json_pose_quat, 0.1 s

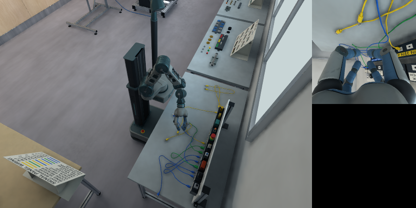R 381 -321 130, 31 -66 -68, 85 -13 51, 33, tips 0 -26 158, 25 0 157, 0 26 158, -26 0 157. Base. Camera 506 -1027 1385, -25 54 -81, 91 41 -1
{"arm": {"position": [0.381, -0.321, 0.130], "rotation": [0.393, 0.749, 0.529, -0.070], "gripper": 0.033, "thumb": [0.000, -0.026, 0.158], "index": [0.025, 0.000, 0.157], "middle": [0.000, 0.026, 0.158], "ring": [-0.026, 0.000, 0.157]}, "base": [0.000, 0.000, 0.000]}

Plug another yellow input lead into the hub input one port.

{"arm": {"position": [0.365, -0.309, 0.109], "rotation": [0.368, 0.795, 0.473, -0.097], "index": [0.026, 0.000, 0.157]}}
